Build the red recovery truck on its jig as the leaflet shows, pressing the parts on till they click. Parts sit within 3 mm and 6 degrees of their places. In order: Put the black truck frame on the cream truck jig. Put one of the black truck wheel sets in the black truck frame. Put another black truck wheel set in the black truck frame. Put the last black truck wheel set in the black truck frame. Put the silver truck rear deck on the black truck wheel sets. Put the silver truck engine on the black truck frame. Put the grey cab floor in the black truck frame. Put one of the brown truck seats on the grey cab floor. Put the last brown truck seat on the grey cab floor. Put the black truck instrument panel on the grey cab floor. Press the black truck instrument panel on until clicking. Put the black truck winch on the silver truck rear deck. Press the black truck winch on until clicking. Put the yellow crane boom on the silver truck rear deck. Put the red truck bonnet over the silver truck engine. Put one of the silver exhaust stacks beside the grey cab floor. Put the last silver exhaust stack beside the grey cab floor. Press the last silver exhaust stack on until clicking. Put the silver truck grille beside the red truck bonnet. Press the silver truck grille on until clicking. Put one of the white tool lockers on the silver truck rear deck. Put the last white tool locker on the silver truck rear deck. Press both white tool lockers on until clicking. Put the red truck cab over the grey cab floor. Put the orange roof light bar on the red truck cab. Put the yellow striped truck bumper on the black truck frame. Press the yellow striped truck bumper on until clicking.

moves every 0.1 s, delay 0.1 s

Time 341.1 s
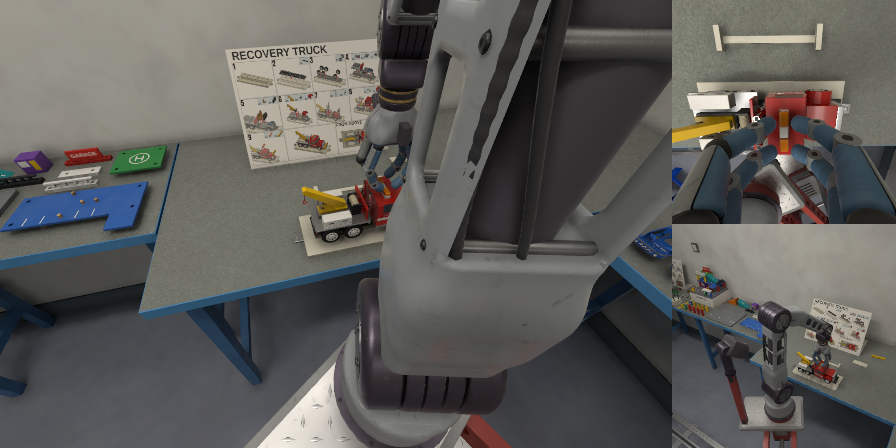C548 R520591355500600499596500526016t518484647i518516647m482516646r482484646e517472280

R506491513t500490500i500510500m500510500r500490500
R510495525500499501500t500489500i500512500m500512500r500488500
R515500537t500489500i500512500m500512500r500488500
R518501547500499500500t500489500i500512500m500512500r500488500
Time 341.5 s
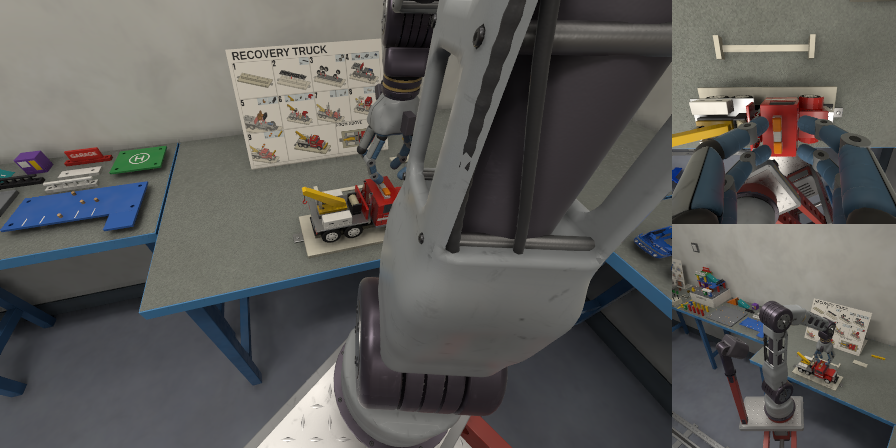C548 R522588361499600499596501527035t518474647i518525647m482525646r482475646e518472283

R521501554t500488500i500512500m500512500r500488500
R522501558500499499500t500488500i500512500m500512500r500488500
R523500559t500488500i500512500m500513500r500488500
R524500560501499500500t500489500i500512500m500513500r500488500
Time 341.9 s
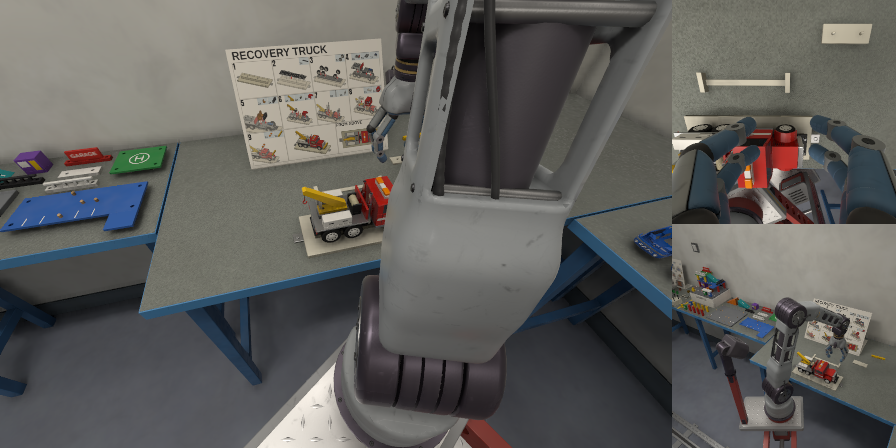C548 R531588381499600499596501528063t518460647i518539647m482539646r482461647e521476302

R524500560501499500500t500489500i500512500m500512500r500488500
R524501560501498500500t500490500i500511500m500511500r500489500
R523501560m500507500
R523501560
